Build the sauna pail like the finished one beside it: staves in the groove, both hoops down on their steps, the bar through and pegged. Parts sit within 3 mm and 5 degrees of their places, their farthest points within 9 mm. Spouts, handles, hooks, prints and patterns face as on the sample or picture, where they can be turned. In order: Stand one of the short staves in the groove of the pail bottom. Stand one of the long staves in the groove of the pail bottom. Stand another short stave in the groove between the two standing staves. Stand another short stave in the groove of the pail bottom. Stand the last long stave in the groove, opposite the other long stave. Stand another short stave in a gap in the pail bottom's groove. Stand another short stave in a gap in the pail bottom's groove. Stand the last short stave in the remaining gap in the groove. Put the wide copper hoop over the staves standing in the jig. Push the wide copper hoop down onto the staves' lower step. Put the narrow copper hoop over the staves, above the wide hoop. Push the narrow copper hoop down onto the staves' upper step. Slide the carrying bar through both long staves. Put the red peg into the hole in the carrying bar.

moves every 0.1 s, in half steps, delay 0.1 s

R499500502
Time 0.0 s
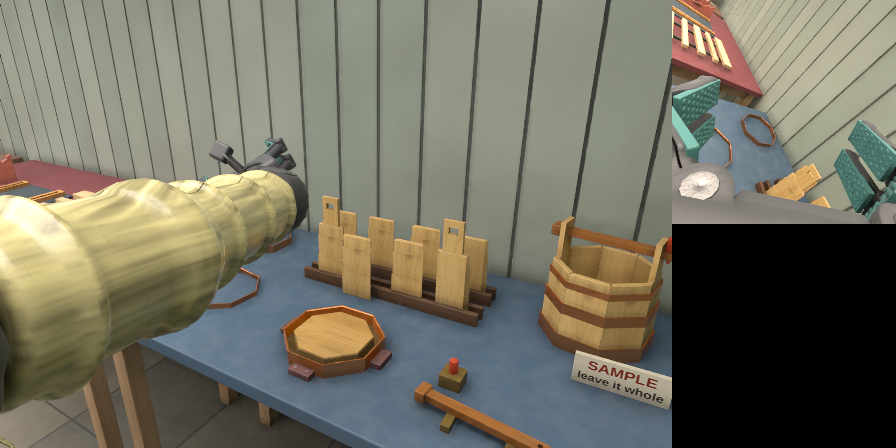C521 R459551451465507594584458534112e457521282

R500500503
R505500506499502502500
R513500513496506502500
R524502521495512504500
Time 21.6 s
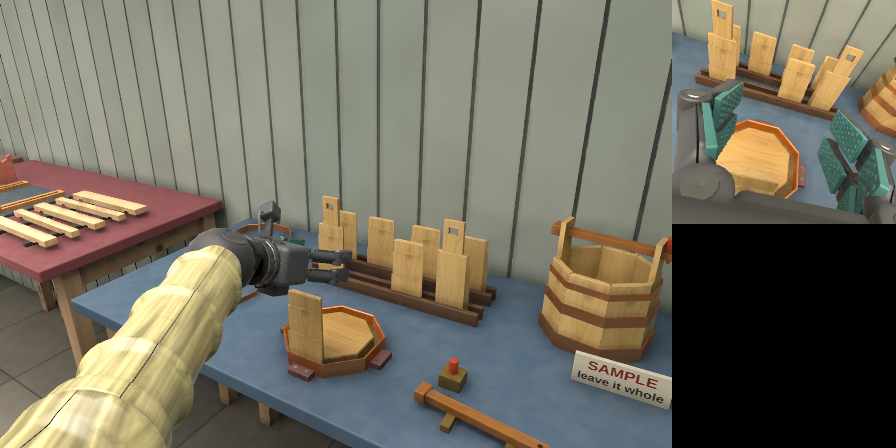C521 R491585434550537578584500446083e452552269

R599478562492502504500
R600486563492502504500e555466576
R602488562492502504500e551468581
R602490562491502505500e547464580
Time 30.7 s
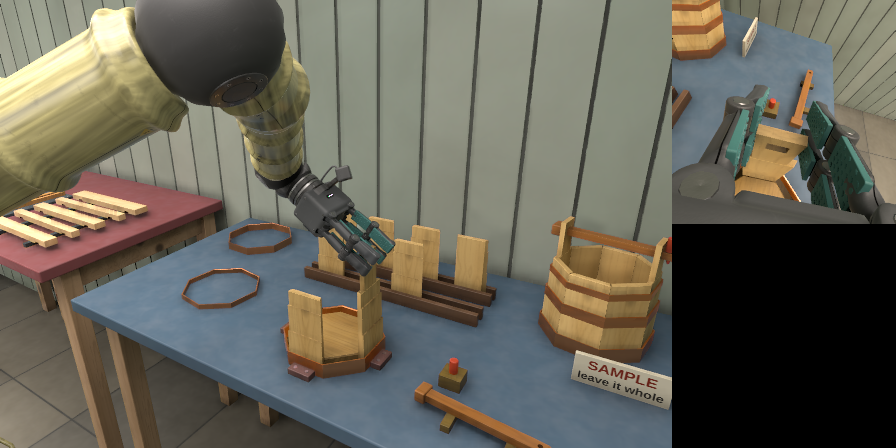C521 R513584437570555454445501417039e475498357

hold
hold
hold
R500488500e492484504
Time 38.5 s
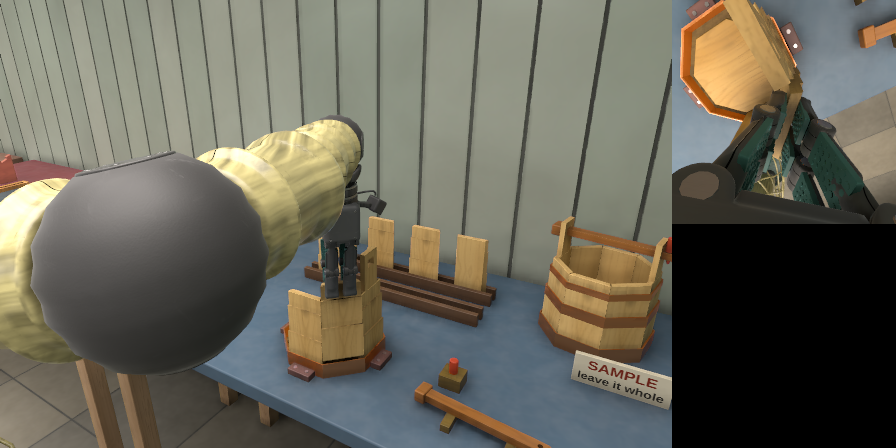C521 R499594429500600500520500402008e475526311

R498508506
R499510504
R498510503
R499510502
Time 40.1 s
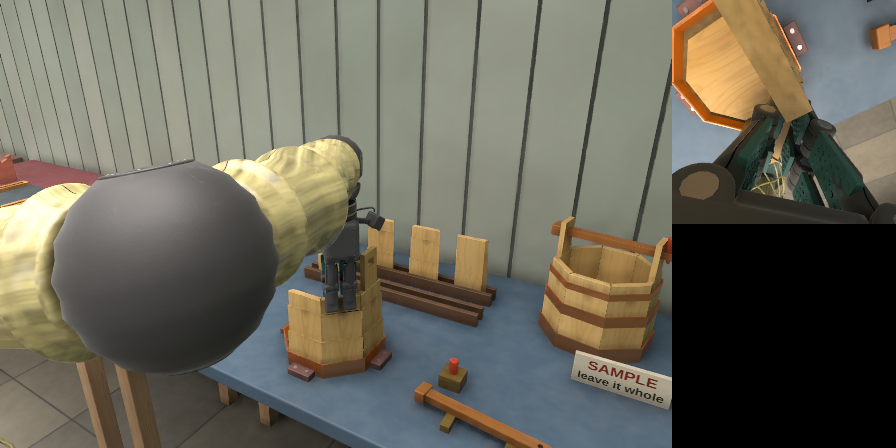C521 R499601430501600500520500402008e476527313

hold
hold
hold
R500500500500500500521
hold
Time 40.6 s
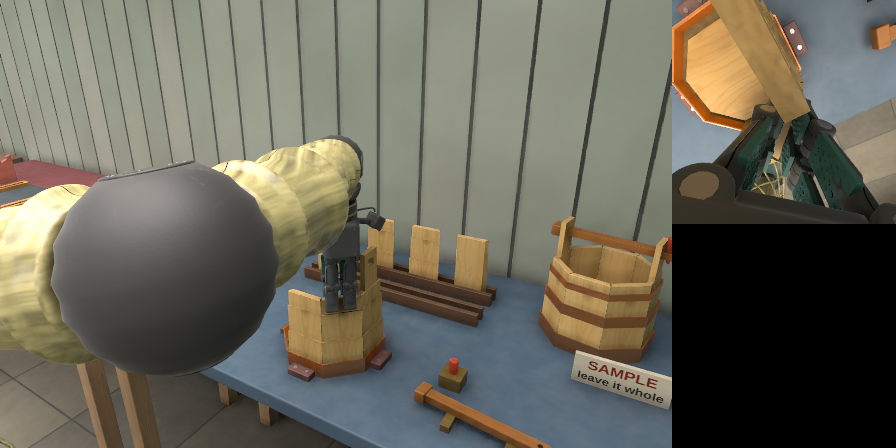C521 R499601430500600500520500402008e476527313

hold
hold
R497496500
R497482500
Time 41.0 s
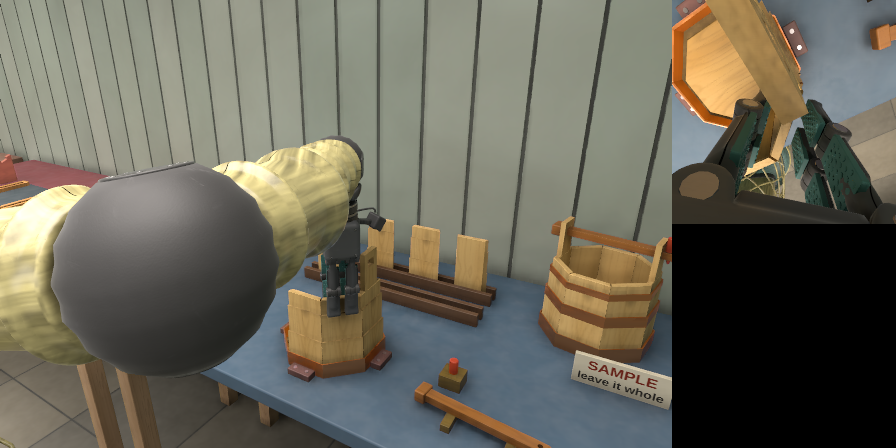C521 R499601430500600500520500402029e476528312

R499462502
R499436502
R499414502
R500406503
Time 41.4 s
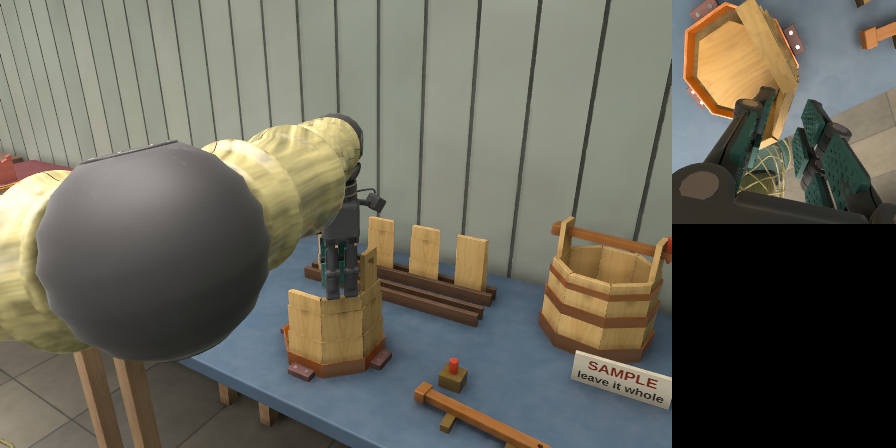C521 R499591430500600500520500402029e475525312

R504410505498498499500
R515432514499494494500e499480512
R530460526501490488540
R549490541505486481540
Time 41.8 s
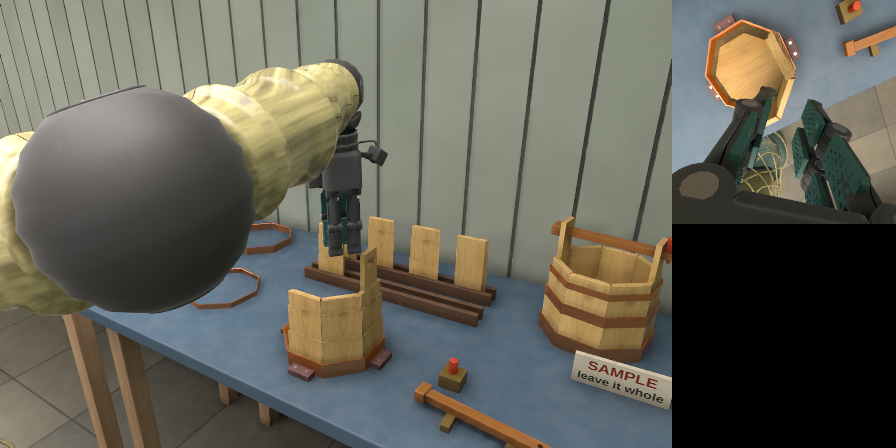C521 R501574432504600501523500403029e474518313

R564508555510480475540
R575520566511474470528
R586526575514472465500
R590528580517472465500e517522534
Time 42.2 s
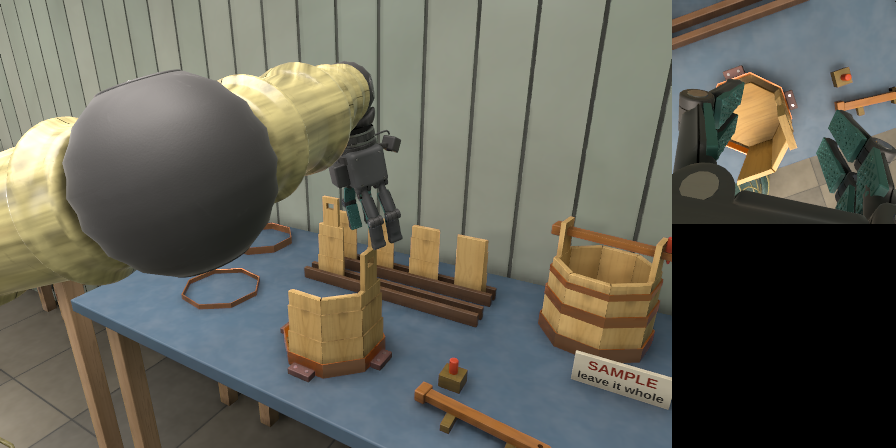C521 R516576444522597509539500408081e476517321

R591526579520470465500
R591526579521470466500
R591524579525470468500
R590524580527470468500
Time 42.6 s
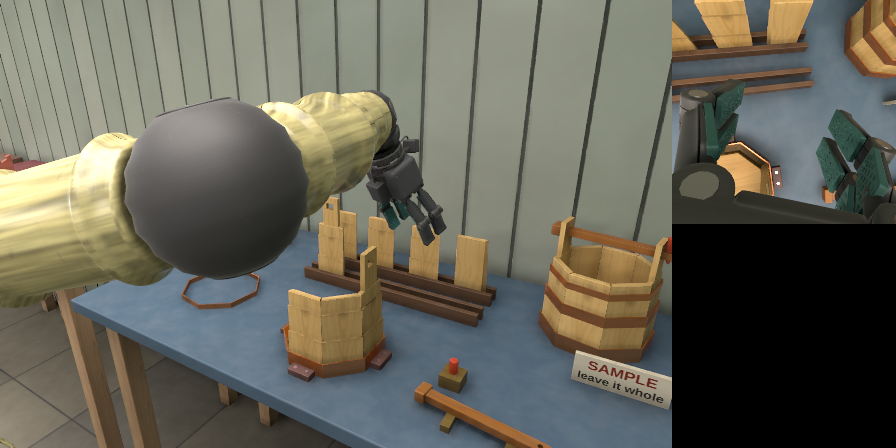C521 R534580459539589526556500417081e480522329

R590526580527470468500
R587524578528470471500e518554529
R583522575530472475500
R572522564527476478500
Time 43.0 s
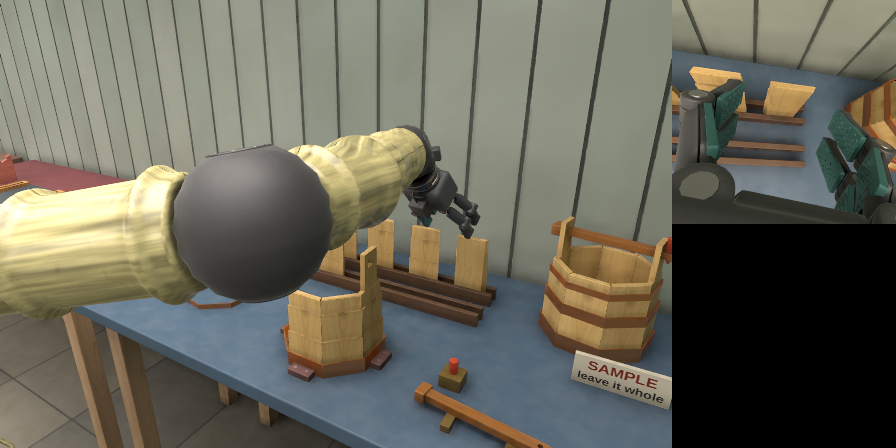C521 R556586479547570554575501434081e484531336

R559518551525480481500
R542512538518486486500
R527506524512492491500
R513502513506496495500
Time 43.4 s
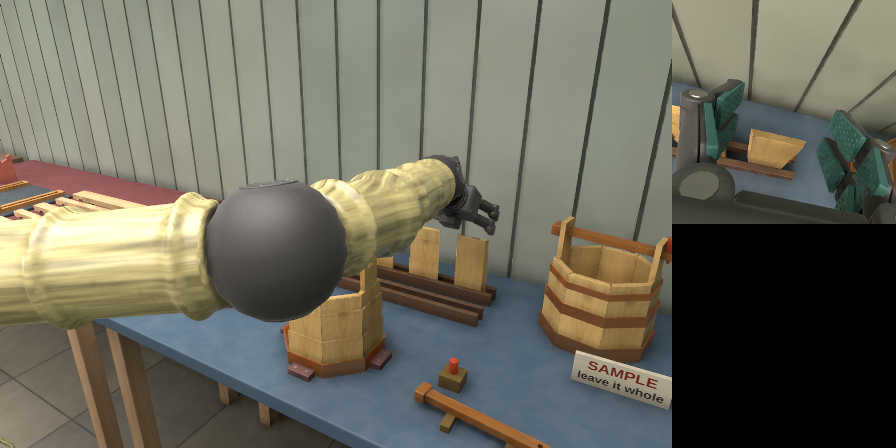C521 R568589489546555569583501444081e486539343

hold
hold
hold
R504510505
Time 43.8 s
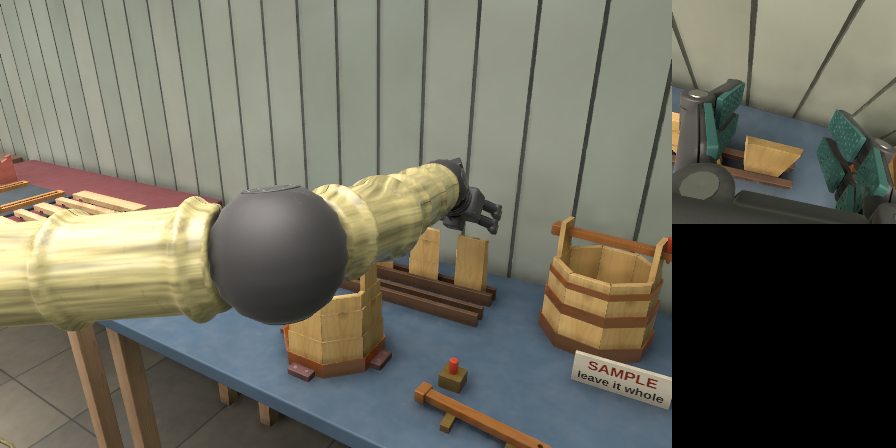C521 R569590490546553571584501445081e486541344

R507522511
R507532511
R504534508
R502530504
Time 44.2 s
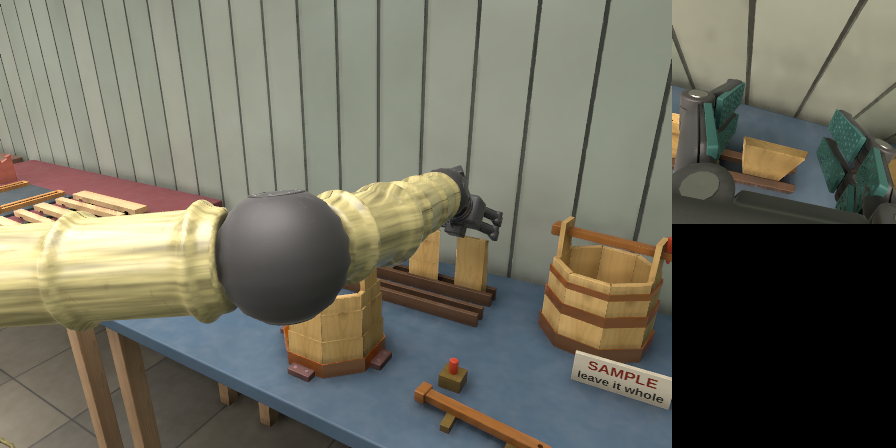C521 R571595492546553571584501445081e487542347

R500522503
R499512502
R499504502498500499482
R499498502
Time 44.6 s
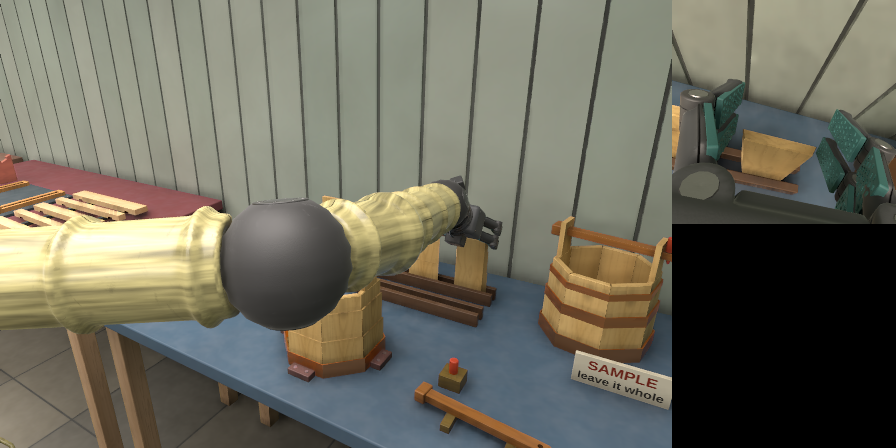C521 R571599492546553571584500445081e487545348

R499496502
hold
hold
R498484499500500500496
R497468500
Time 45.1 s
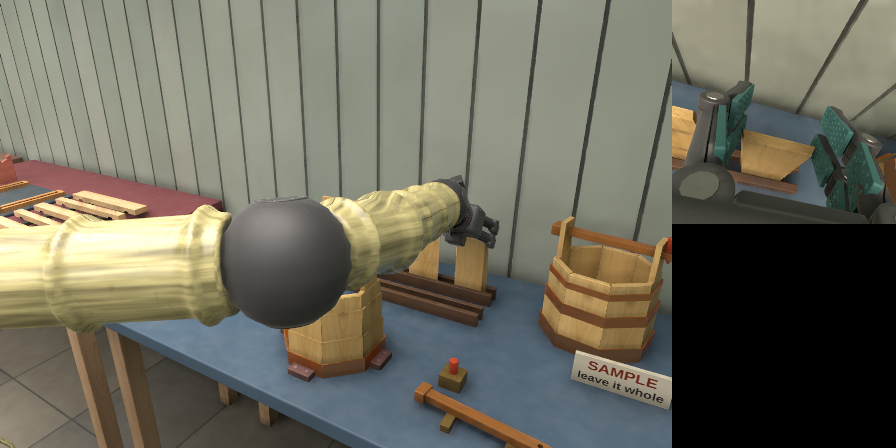C521 R571599492546554571584500445066e487544348

R493456499
R485454496
R467464487e495486468
R446476478e493492451
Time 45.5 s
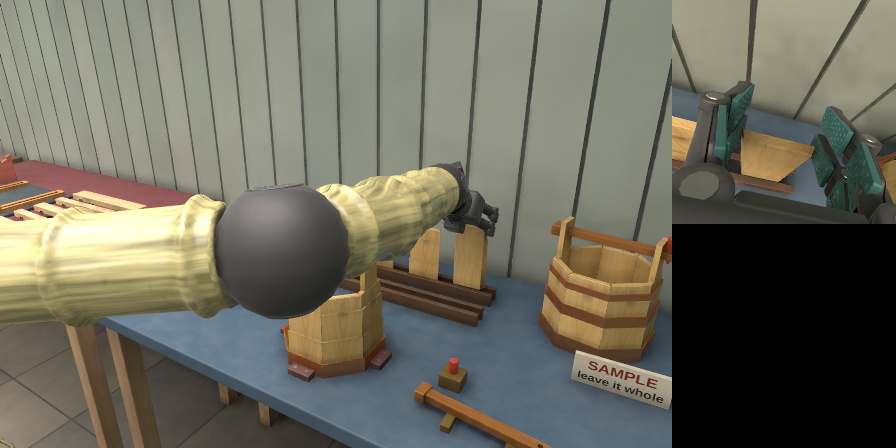C521 R570591492547554570584500445066e487540346

R427482471e490492439
R410480466e487496429
R400478463
R398478461
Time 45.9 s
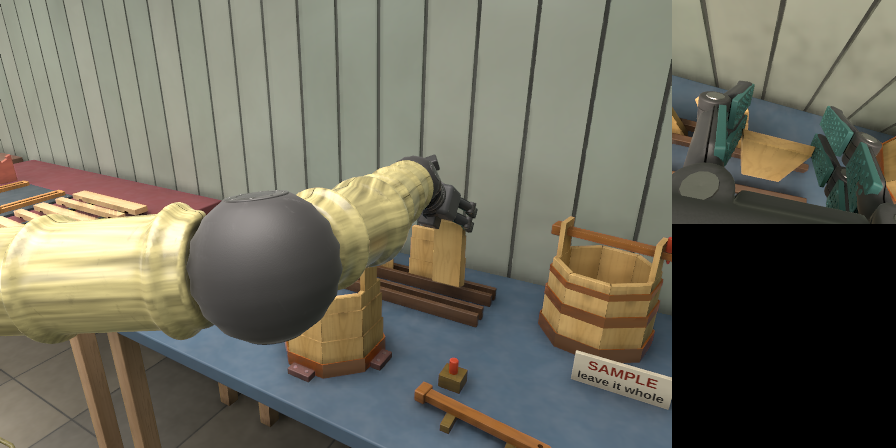C521 R554587485547553570583500445066e485539334

R398480461
R395480462
R397478463
R401480464
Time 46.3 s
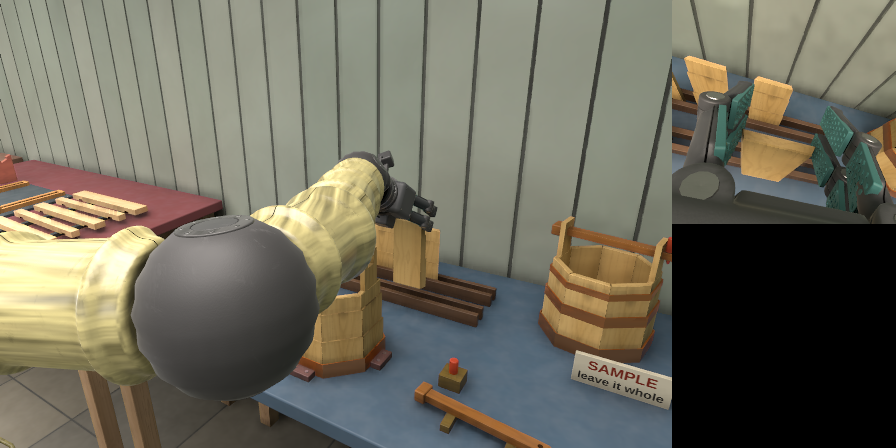C521 R532582477547553570583500445066e481539319

R407492466e483508454
R419506470e487516462
R440528479
R461544488
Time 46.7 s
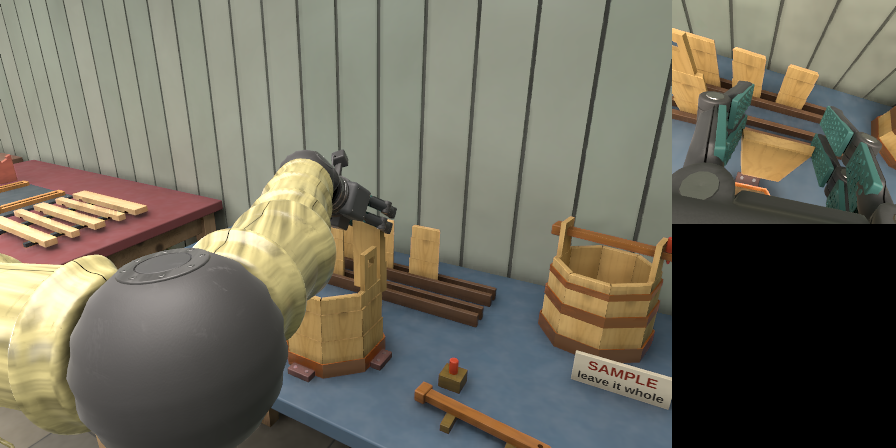C521 R512580469547553570583500445066e477540309

R481546495
R494532498
R496516499
R497504500
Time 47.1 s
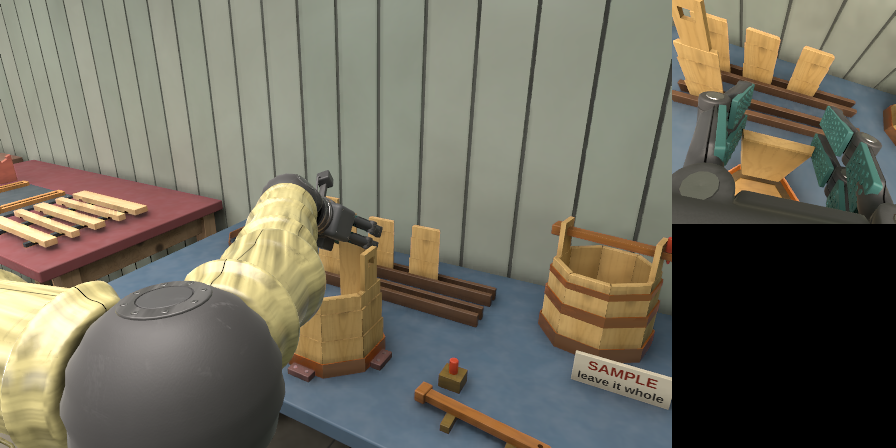C521 R507589467547554571584500445066e477544307

hold
hold
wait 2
R499504502
R499508502
